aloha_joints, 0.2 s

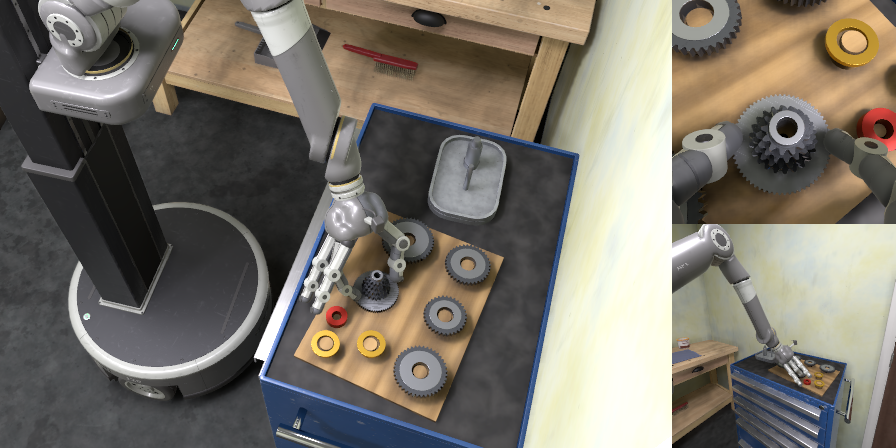R joints 6 45 -8 112 75 -23 61, 653 -242 42, 40 -49 -77, -75 -66 2, 63, tips 0 -45 176, 30 125 157, 0 42 178, -30 125 157. Torso joints 924. Base. Camera 739 -867 1210, -13 52 -84, 97 25 0
[0.098, 0.777, -0.141, 1.954, 1.310, -0.405, 1.070, 0.41, 0.000, -0.045, 0.176, 0.030, 0.125, 0.157, 0.000, 0.042, 0.178, -0.030, 0.125, 0.157, 0.924, 0.000, 0.000, 0.000]

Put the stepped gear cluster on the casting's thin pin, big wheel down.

[0.097, 0.779, -0.143, 1.949, 1.314, -0.401, 1.063, 0.28, 0.000, -0.033, 0.176, 0.030, 0.125, 0.156, 0.000, 0.030, 0.178, -0.030, 0.125, 0.156, 0.924, 0.000, 0.000, 0.000]
